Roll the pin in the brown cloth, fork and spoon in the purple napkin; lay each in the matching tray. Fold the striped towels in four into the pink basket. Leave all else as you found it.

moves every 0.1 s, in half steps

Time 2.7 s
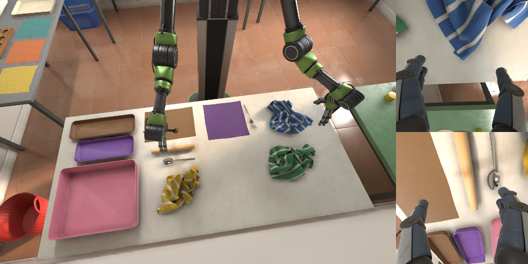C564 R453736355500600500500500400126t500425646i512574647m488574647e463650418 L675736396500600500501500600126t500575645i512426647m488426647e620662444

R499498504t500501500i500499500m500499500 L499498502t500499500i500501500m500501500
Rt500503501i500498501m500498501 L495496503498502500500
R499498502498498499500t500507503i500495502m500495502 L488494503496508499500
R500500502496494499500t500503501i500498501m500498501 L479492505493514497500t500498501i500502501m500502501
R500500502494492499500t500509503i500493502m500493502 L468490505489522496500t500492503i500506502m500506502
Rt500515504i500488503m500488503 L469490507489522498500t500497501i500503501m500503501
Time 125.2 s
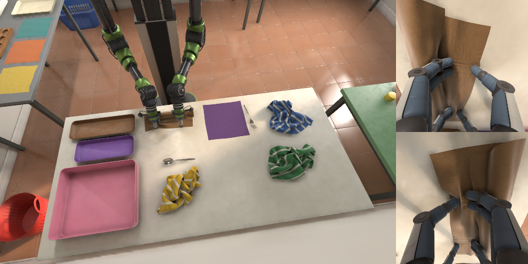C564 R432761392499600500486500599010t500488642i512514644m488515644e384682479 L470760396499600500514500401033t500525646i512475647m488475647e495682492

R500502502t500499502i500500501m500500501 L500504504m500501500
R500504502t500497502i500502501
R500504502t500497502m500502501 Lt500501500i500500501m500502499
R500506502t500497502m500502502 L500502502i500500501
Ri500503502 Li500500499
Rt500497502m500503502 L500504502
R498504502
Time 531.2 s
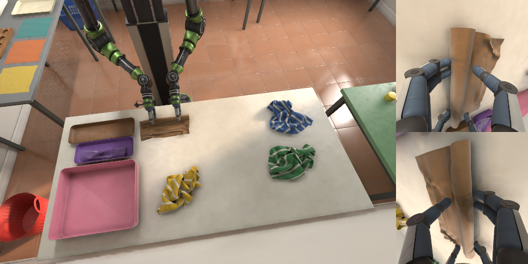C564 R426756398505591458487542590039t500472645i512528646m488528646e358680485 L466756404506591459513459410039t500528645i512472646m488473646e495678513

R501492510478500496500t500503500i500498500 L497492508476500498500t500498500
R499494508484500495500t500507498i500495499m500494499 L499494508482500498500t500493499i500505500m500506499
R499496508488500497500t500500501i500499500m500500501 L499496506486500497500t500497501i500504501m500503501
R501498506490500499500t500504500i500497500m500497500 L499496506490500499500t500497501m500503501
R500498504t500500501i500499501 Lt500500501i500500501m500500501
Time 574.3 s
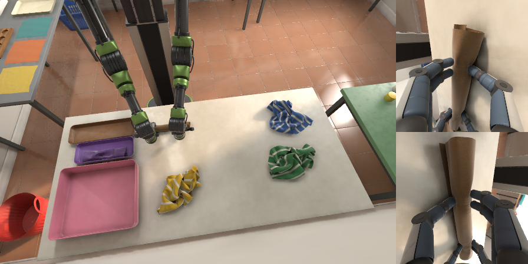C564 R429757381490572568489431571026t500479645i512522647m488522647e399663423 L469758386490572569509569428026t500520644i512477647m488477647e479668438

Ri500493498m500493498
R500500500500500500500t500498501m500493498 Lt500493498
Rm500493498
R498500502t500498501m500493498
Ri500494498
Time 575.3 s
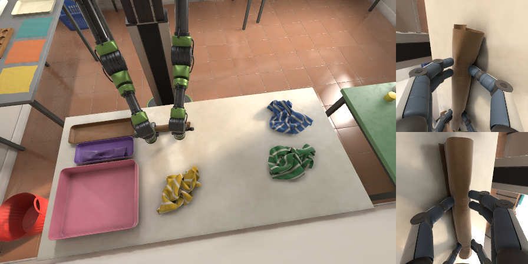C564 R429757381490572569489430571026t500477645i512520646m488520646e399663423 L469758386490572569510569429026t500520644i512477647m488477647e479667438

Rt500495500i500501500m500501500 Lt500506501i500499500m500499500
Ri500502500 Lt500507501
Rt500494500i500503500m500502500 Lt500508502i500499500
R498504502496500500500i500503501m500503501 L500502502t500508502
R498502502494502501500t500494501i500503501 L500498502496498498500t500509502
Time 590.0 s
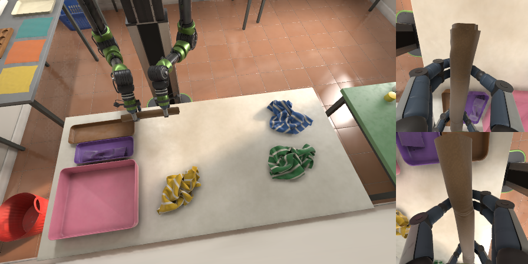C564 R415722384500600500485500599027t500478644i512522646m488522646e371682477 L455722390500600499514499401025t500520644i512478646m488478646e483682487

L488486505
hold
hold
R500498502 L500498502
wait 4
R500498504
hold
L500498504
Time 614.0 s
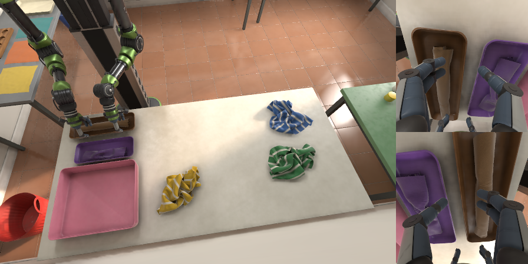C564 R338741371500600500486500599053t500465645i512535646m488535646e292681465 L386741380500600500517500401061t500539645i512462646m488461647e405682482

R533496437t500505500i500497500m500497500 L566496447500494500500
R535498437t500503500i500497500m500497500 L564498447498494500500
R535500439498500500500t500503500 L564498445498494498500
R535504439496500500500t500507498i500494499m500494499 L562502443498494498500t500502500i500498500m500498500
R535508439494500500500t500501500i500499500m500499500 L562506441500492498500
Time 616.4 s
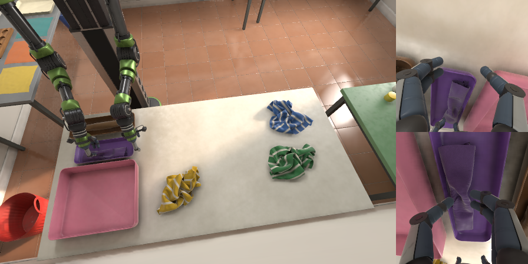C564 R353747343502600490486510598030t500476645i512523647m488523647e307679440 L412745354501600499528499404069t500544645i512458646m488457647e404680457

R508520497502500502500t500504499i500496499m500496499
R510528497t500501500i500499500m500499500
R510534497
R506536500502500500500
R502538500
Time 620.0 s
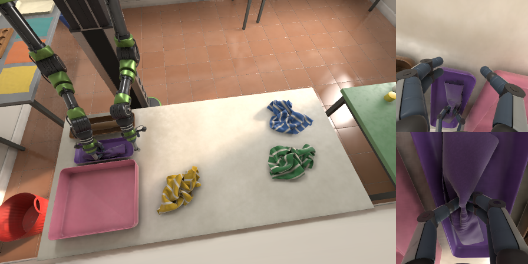C564 R355759342500600498486502599000t500492642i512508645m488510645e311676432 L411745354501600499528499404069t500544645i512458646m488457647e404680457

hold
Ri500492497
hold
hold
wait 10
R498496502
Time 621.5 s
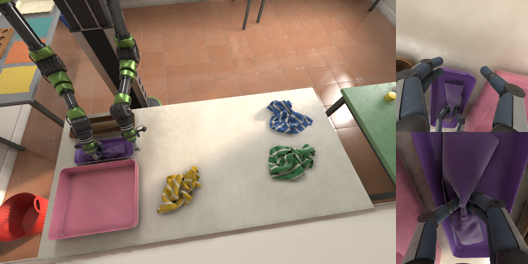C564 R355759342500600498486502599000t500492642i512508645m488510645e311676432 L411745354501600499528499404069t500544645i512458646m488457647e404680457

R498494502
R498490504
R498484504502500500500i500491496
R498480506t500510496
R498478506
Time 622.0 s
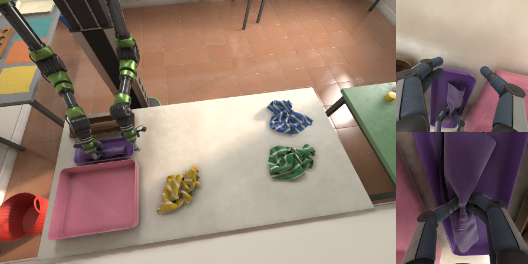C564 R355757343500600499486501599000t500492642i512508645m488509645e311676433 L411745354501600499528499404069t500544645i512458646m488457647e404680457

R498478506502500500500
R498480504m500490496
R498482502502500500500
R498488502
R500490502
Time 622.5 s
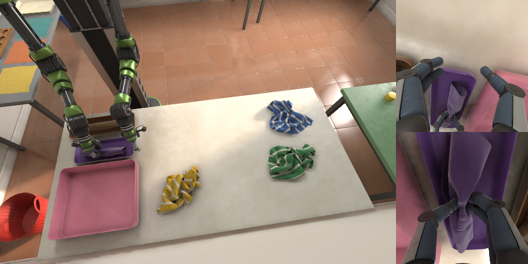C564 R355754343500600500486500599000t500492642i512508645m488509645e310677434 L411745354501600499528499404069t500544645i512458646m488457647e404680457

hold
hold
hold
hold
hold
hold
R498498502
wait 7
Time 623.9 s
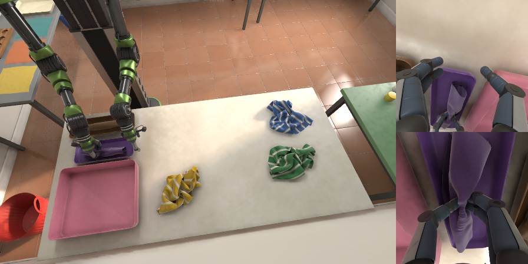C564 R355753344500600500486500599000t500492643i512508645m488509645e310677434 L411745354501600499528499404069t500544645i512458646m488457647e404680457

hold
hold
hold
hold
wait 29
R500494502
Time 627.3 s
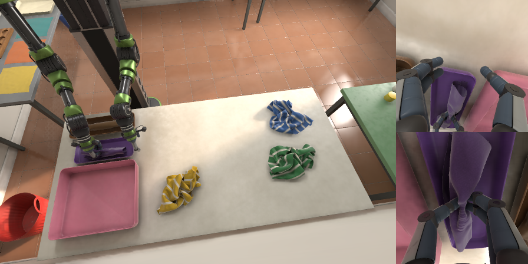C564 R355753344500600500486500599000t500492643i512508645m488509645e310677434 L411745354501600499528499404069t500544645i512458646m488457647e404680457

R500488502
R500480504
R500472506
R500466506
R499464508
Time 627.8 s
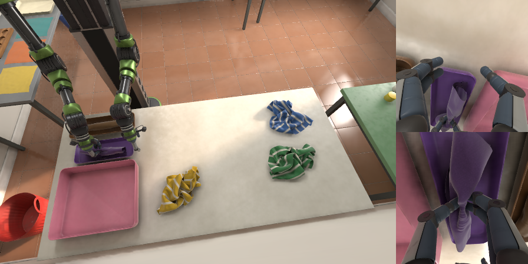C564 R355749344500600500486500599000t500492643i512508645m488509645e309677435 L411745354501600499528499404069t500544645i512458646m488457647e404680457

R498462506
R500462506
R500462506
R500462506
R500462506
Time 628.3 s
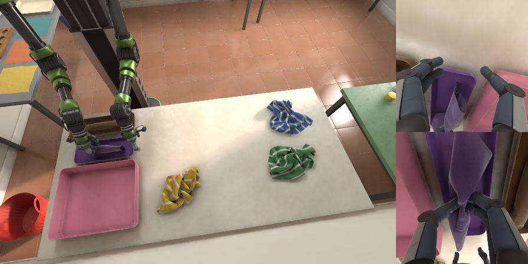C564 R355743345500600500486500599000t500492643i512508645m488509645e308678437 L411745354501600499528499404069t500544645i512458646m488457647e404680457

R500462506
R501462508
R501462508
R500464506
R500466506
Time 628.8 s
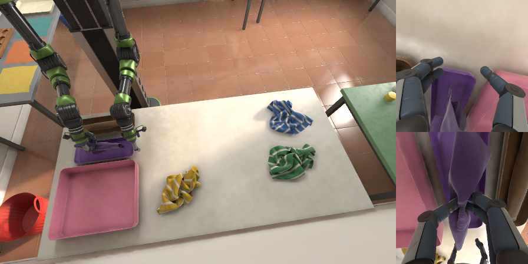C564 R355734346500600500486500599000t500492643i512508645m488509645e308678438 L411745354501600499528499404069t500544645i512458646m488457647e404680457

R500472504
R500478504
R498486502
hold
R498496502
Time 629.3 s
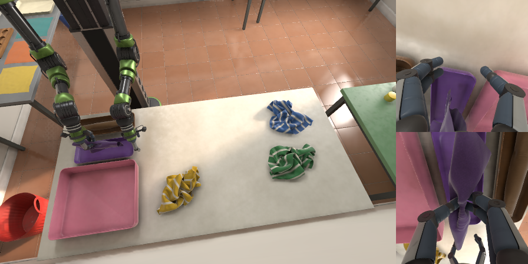C564 R355730346500600500486500599000t500492643i512508645m488509645e308678438 L411745354501600499528499404069t500544645i512458646m488457647e404680457

hold
hold
hold
R500498502
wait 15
R501494510 L501490508t500499500i500501500m500501500
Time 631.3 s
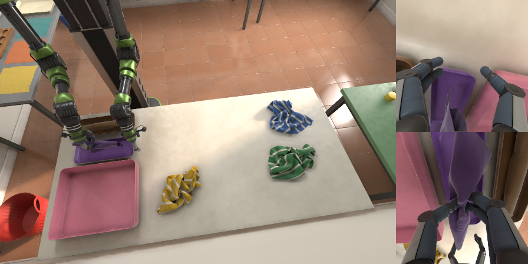C564 R355730346500600500486500599000t500492643i512508645m488509645e308678438 L411745354501600499528499404069t500544645i512458646m488457647e404680457

R502488520 L501480514500498500500t500497500i500503500m500503500
R503480536 L502464522t500495500
R504472548 L502450528500498502500t500497500i500503500m500503500
R505468558 L503440534500498502500t500497500i500502500m500502500
R505464562 L503436538500496500500t500493500i500506500m500506500
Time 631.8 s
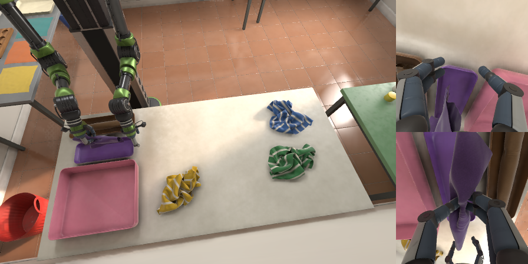C564 R356726353500600500486500599000t500492643i512508645m488509645e306679443 L412737358500600499529499404063t500540645i512461646m488460647e404680462

R505464564 L503436540t500495500i500505500m500505500
R507464564 L503434538502496500500t500495500i500505500m500505500
R507466564 L503434538t500497500i500505500m500505500
R507464562 L505434538t500497500i500502500m500502500
R507466562 L505436538500498500500t500497500i500503500m500503500
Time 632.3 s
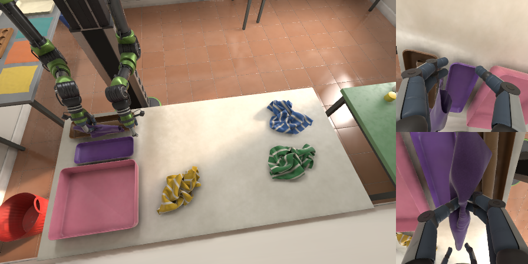C564 R358719366500600500486500599000t500492643i512508645m488509645e302681450 L413724366500600500532500405049t500533645i512467646m488467647e404681468

R505468558 L505440536500496500500
R504474550 L502450530t500493498i500506499m500506499
R503478536 L502462524t500499500i500501500m500501500
R502488522 Lt500494499i500505499m500505499
L500488506t500501501i500501501m500502500
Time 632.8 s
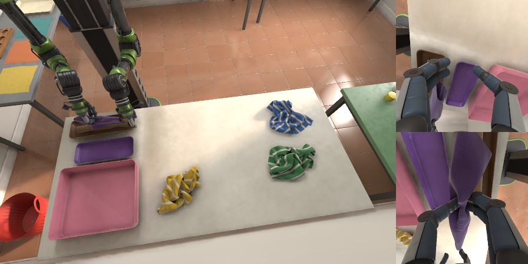C564 R359714376500600500486500599000t500492643i512508645m488509645e300681455 L414714371500600500533500406041t500529645i512471646m488470646e404681471

L498496502t500496500i500503500m500504500
Lt500502501i500500501m500500501
hold
Lm500499500
hold
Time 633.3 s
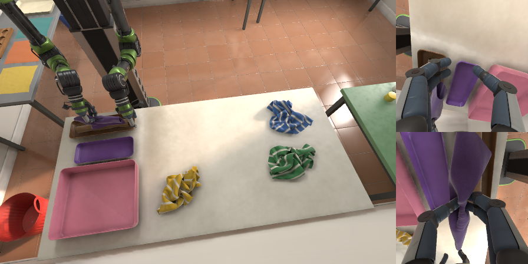C564 R359714376500600500486500599000t500492643i512508645m488509645e300681455 L414714371500600500533500406040t500529646i512472647m488472647e404681471

hold
B500501500
B500503500
B500504500
B500505500
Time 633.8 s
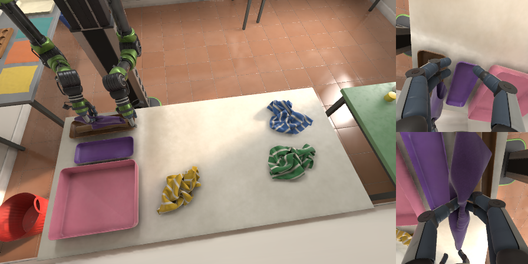C564 R360714376500600500486500599000t500492643i512508645m488509645e301681455 L414714371500600500533500406040t500529646i512472647m488472646e405681471

B500507500
B500508500
B500509500
B500509499
B500510499
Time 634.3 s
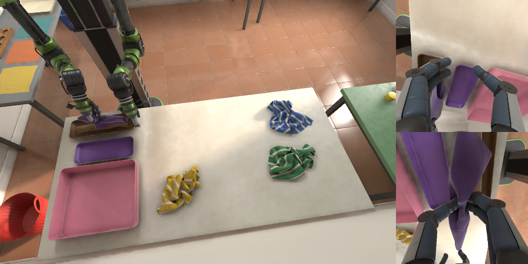C564 R364714377500600500486500599000t500492643i512508645m488509645e305681455 L419714372500600500533500406040t500529646i512472647m488472646e409681472

B500510500
B500511500
B500511500
B500510500
B500509500
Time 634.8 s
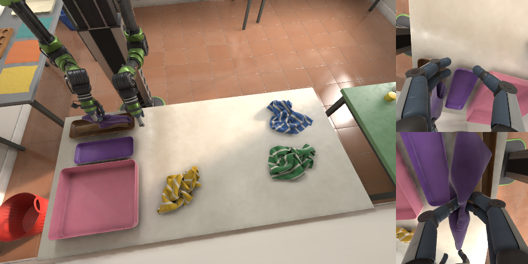C564 R370714378500600500486500599000t500492643i512508645m488509645e311681456 L424714373500600500533500406040t500529646i512472647m488472646e415681473

B500509500
L498498502 B500508500
B500507500
B500505500
B500504500
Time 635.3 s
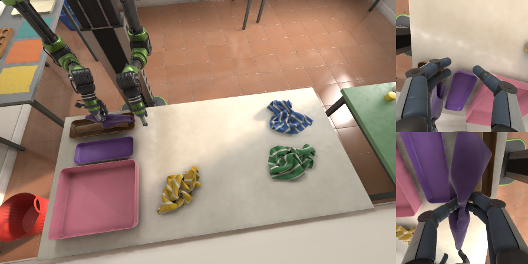C564 R373714378500600500486500599000t500492643i512508645m488509645e315681457 L428714373500600500533500406040t500529646i512472647m488472646e419681473

B500503500
hold
hold
B500501499
B500502499
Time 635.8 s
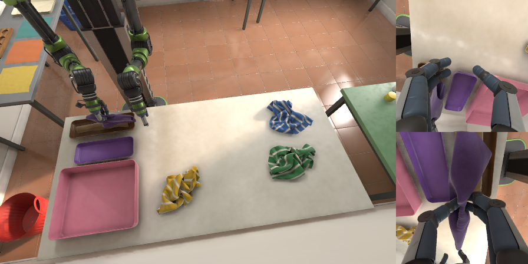C564 R374714378500600500486500599000t500492643i512508645m488509645e315681457 L429714374500600500533500406040t500529646i512472647m488472646e420681473

B500503500
B500504501
B500505500
B500506500
B500507500
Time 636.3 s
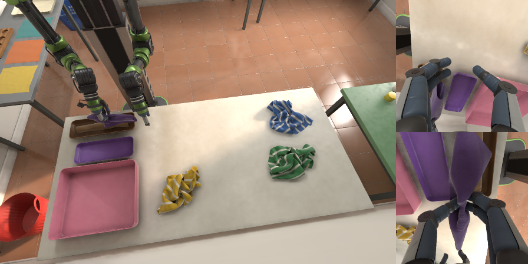C564 R376714379500600500486500599000t500492643i512508645m488509645e318681457 L431714374500600500533500406040t500529646i512472647m488472646e422681474

B500507500
B500508499
B500508499
B500509500
B499510500
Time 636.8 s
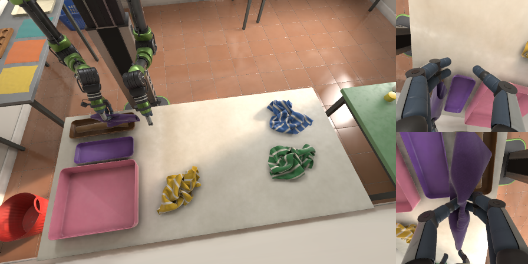C564 R380714379500600500486500599000t500492643i512508645m488509645e322681458 L435714374500600500533500406040t500529646i512472647m488472646e426681474

B499510500
B500510500
B501511500
B500511500
B500511500
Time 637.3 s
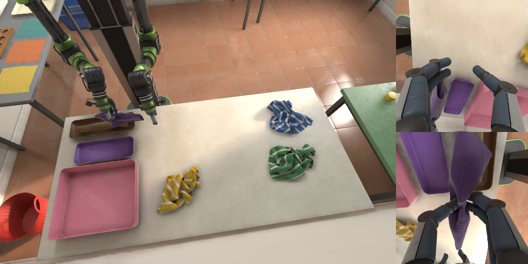C564 R386714380500600500486500599000t500492643i512508645m488509645e328681459 L441714375500600500533500406040t500529646i512472647m488472646e432681475

B500511500
B500511499
B500510499
B500510500
R498498502 B500510500
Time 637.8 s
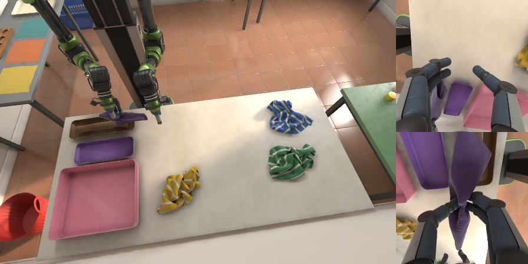C564 R392714381500600500486500599000t500492643i512508645m488509645e333681460 L447714376500600500533500406040t500529646i512472647m488472646e437681476

B500509500
B500509500
B500509500
B500508500
B500507500
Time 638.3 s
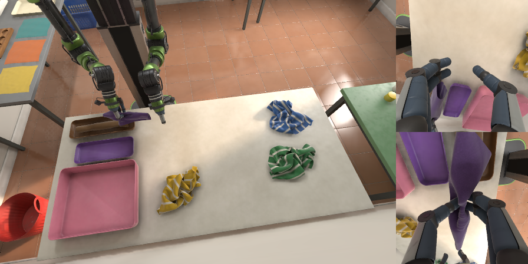C564 R396714382500600500486500599000t500492643i512508645m488509645e338681461 L451714377500600500533500405040t500529646i512472647m488472646e442681477

B500506500
B500505499
B500504500
B500504500
hold
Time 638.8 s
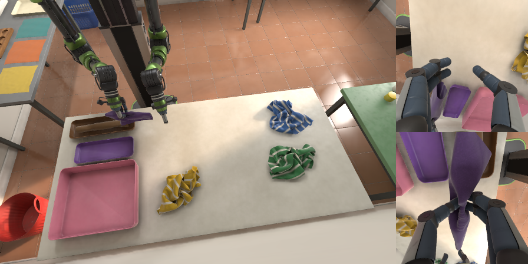C564 R399714382500600500486500599000t500492643i512508645m488509645e341681461 L454714377500600500533500405040t500529646i512472647m488472646e445681477

B500502500
hold
hold
B500501500
B500502500
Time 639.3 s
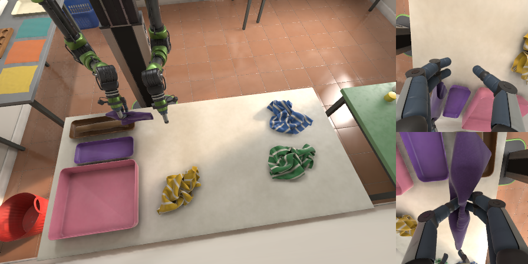C564 R400714382500600500486500599000t500492643i512508645m488509645e341681461 L455714377500600500533500405040t500529646i512472647m488472646e446681477

B500503499
B500504499
B500505500
B500506500
B500507500
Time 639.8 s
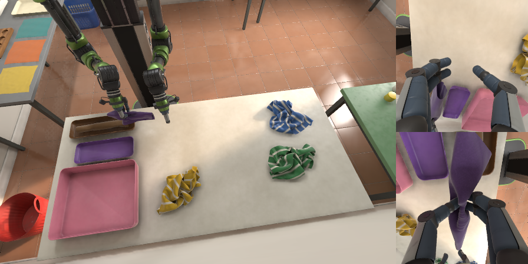C564 R402714383500600500486500599000t500492643i512508645m488509645e343681462 L457714377500600500533500405040t500529646i512472647m488472646e448681477

B499508500
B499508500
B500508500
B500509500
B500510500
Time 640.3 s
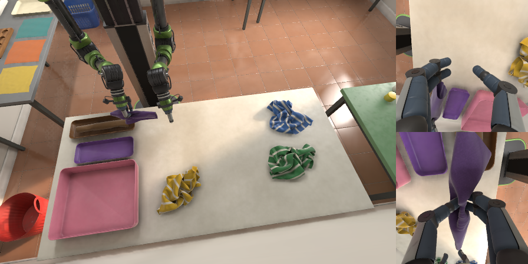C564 R406714383500600500486500599000t500492643i512508645m488509645e348681462 L461714378500600500533500405040t500529646i512472647m488472646e452681478

B500510500
B500510500
B500511499
B500511499
B500511500
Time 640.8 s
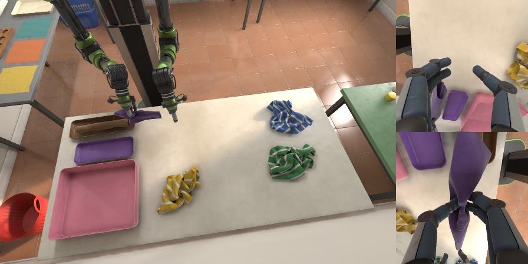C564 R412714384500600500487500599000t500492643i512508645m488509645e353681463 L467714379500600500532500405040t500529646i512472647m488472646e458681479

B500511500
B500511500
B500510500
B500510500
B500510500
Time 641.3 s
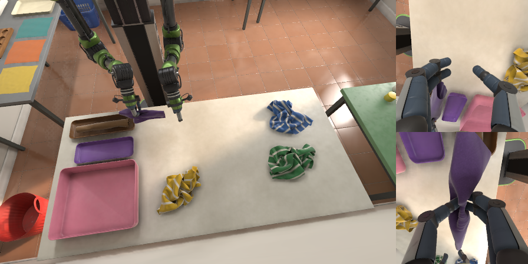C564 R417714385500600500486500599000t500492643i512508645m488509645e359681464 L472714380500600500532500405040t500529646i512472647m488472646e463681480

B500509500
B500508500
B500508499
B500508499
B500507500
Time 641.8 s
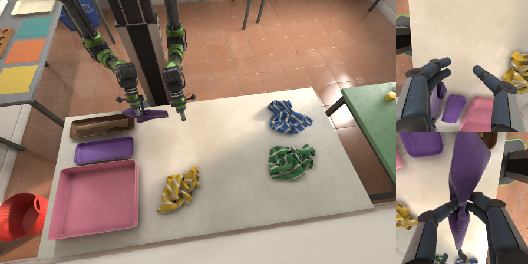C564 R422714386500600500487500599000t500492643i512508645m488509645e364681465 L477714380500600500532500405040t500529646i512472647m488472646e468681480

B500506500
B500505500
B500504500
B500503500
B500502500
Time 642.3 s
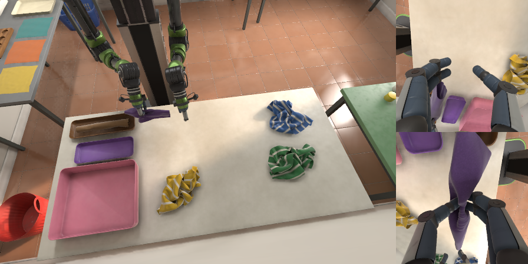C564 R424714386500600500487500599000t500492643i512508645m488509645e366681465 L479714381500600500532500405040t500529646i512472647m488472646e471681481

B500502500
hold
B500502500
B500503500
B500505500
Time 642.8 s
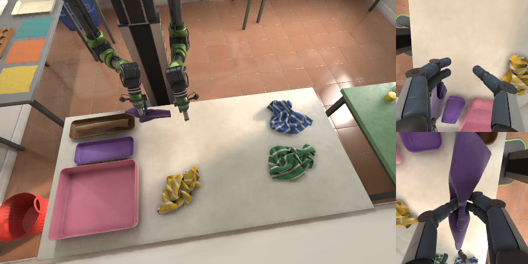C564 R425714386500600500487500599000t500492643i512508645m488509645e367681465 L480714381500600500532500405040t500529646i512472647m488472646e472681481

B500507500
B500509500
B500510500
B500510500
B500509499
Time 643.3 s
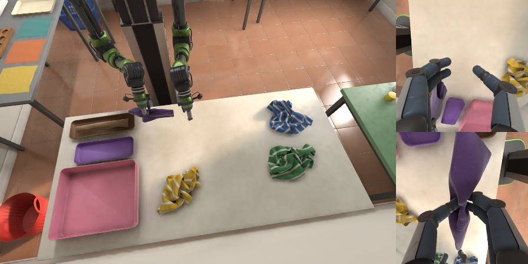C564 R430714387500600500487500599000t500492643i512508645m488509645e372681466 L485714382500600500532500405040t500529646i512472647m488472646e476681481

B500509499
B500508500
B500507500
B500505500
hold
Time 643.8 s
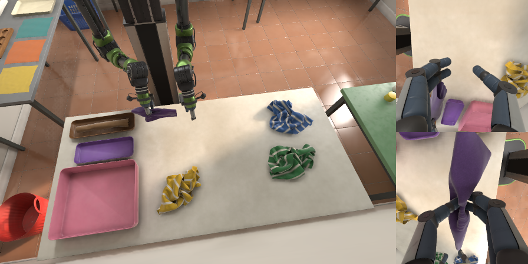C564 R434714387500600500487500599000t500492643i512508645m488509645e376681467 L489714382500600500532500405040t500529646i512472647m488472646e480681482

hold
hold
hold
hold
hold
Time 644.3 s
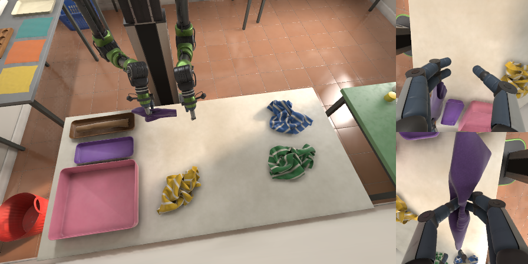C564 R434714387500600500487500599000t500492643i512508645m488509645e376681467 L489714382500600500532500405040t500529646i512472647m488472646e480681482

hold
hold
hold
hold
R499504506 L498502502
R499510510 L498504502t500501500i500499500m500499500
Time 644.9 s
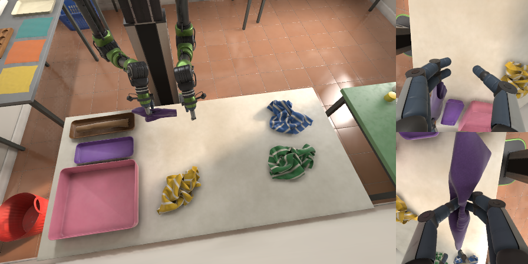C564 R434714388500600500487500599000t500492643i512508645m488509645e376681467 L489714382500600500532500405040t500529646i512472647m488472646e480681482

R498522518 L498510502
R498530522 L498514502
R496536524 L498518502t500501500m500499500
R496538522500498500500 L498520502t500501500i500499500m500499500
R498540520 L498520502
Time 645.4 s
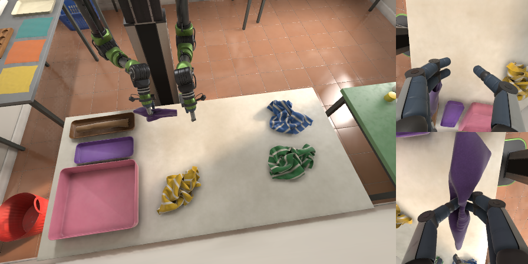C564 R433721392500600500486500599000t500492643i512508645m488509645e373682470 L488717382500600500532500405043t500530646i512471647m488471646e480682483

R498540518 L498520502t500502500i500498500m500498500
R499540514 L498520504
R499542512 L498520502500502500500i500498500m500498500
R499542508 L498522504
R499542508 L500522502t500501500
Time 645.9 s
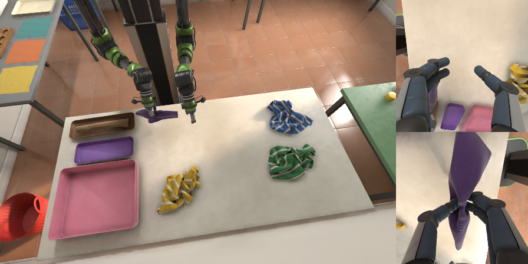C564 R433729394500600500486500599000t500492643i512508645m488509645e370682472 L488722382500600500531500405046t500532646i512469647m488469646e480682484

R499540506 L500520502i500499500m500499500
R498540504 L498520502t500502500i500499500m500499500
R500540502 L498520504
R500540498 L498520502i500498500m500498500
R501540494 L498520502t500501500
